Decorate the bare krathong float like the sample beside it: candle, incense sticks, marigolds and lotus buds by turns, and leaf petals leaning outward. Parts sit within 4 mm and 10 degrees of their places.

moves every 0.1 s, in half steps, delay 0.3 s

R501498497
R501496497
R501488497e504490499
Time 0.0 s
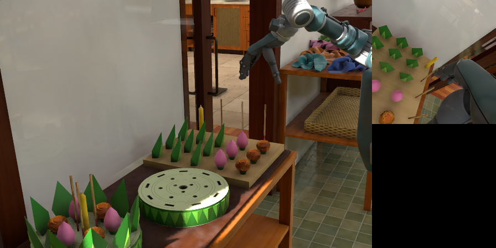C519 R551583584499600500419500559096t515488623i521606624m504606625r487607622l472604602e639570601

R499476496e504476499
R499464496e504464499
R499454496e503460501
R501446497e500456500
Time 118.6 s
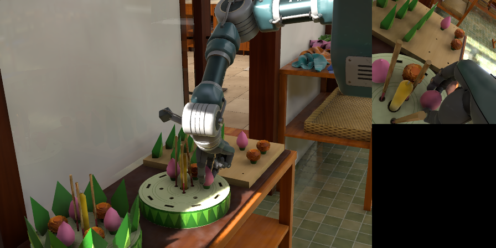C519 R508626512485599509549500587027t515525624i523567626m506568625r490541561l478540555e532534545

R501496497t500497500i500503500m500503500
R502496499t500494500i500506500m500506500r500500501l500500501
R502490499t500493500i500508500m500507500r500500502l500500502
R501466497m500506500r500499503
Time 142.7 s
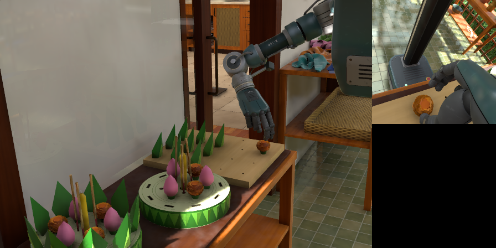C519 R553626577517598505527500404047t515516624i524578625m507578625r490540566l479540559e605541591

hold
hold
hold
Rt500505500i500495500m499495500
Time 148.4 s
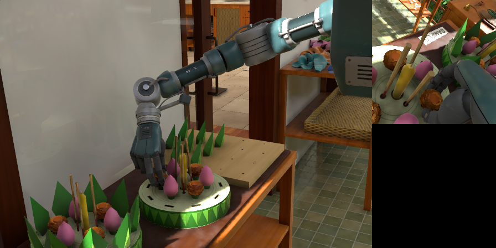C519 R479627512517599497484500401028t515525624i524568625m506568625r490541561l478540555e546553558

R501496497t500498500i500503500m500503500
R501496497t500498500i500503500m500503500
R501494497t500495500i500506500m500505500r500500501l500500501
R501490497t500493500i500507500m500506500r500500502l500500502
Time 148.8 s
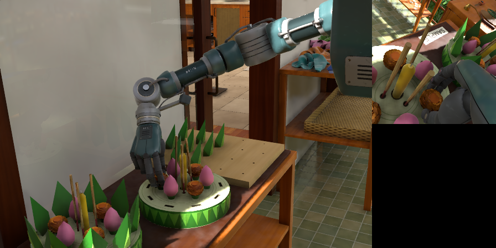C519 R479627512517599497484500401033t515523625i524570626m506571625r490541561l478540555e546553558

R501466497m500505500
R501438497r500500502l501500502
R501406497r500500502
R502384499r500500502l501500502
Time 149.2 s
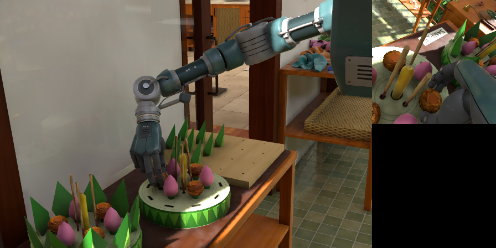C519 R479624512517599497484500401045t514517625i524577626m506577625r490541562l478540557e546552559

R506374504500496500500r500500502
R512380514500490500500e505430524
R528406544504474503500r500499501e512444525
R546440575507456505500r500499501
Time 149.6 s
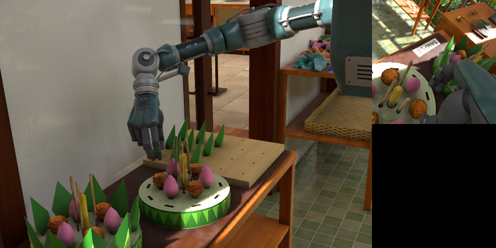C519 R479601513516599498485500401047t515516625i524577626m506578625r490541565l479539559e547540566

R559478596508446507500
R564508602506440508500
R564530602506440508500
R563540600506440508500
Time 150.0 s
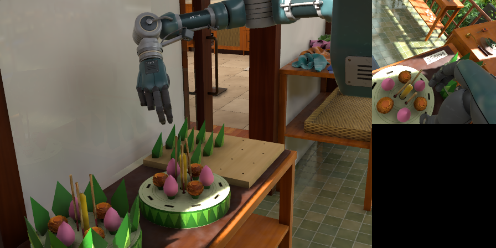C519 R489588531510599507518505402047t515515625i524577626m506578625r490540566l479540559e552531572

R563546600504440509500
R563546600503442510500
R564548602503442510500
R562548599503444510500
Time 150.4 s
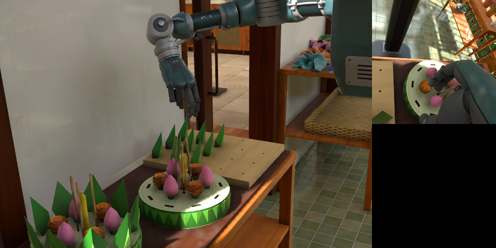C519 R500594550500599512553510416047t515515625i524577626m506578625r490540566l479540559e562532579

R555552589500450509500
R544556572499458507500
R525556541500474504500
R510548511
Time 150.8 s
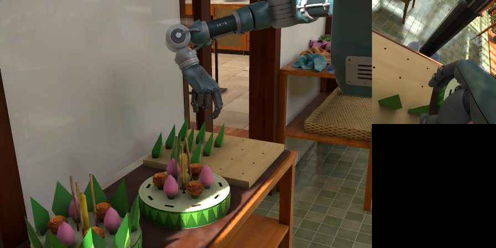C519 R513606573487599509582516446047t515515625i524577626m506578625r490540566l479540559e573534585

R501526497
R501508497
R501498497
hold
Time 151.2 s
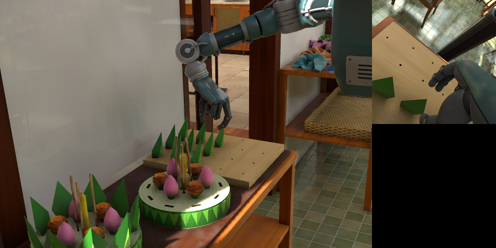C519 R515615577485599508586517452047t515515625i524577626m506578625r490540566l479540559e575538585

R501502497t500503500i500497500m500497500
R496516497t500509500i500491500m500491500
R496532497t500506500i500494500m500494500
R496542497t501511498i500495499m500496499r500500499
R499542498t500501500i500497500m500498500r500501500
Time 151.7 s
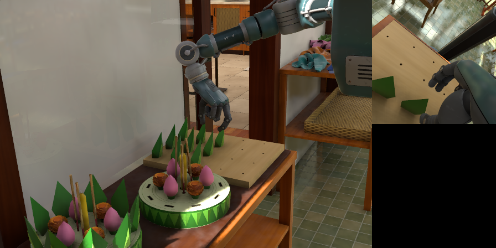C519 R514616577485599508586517452041t515518625i524574626m506574625r490540566l479540559e575539585

R502536499t500503500i500495500m500495500r500501500
R501530497t500502500r500500501
R501516497t500502500i500498500m500499500
Rt501515496i499493498m500494498r500500498l500500499
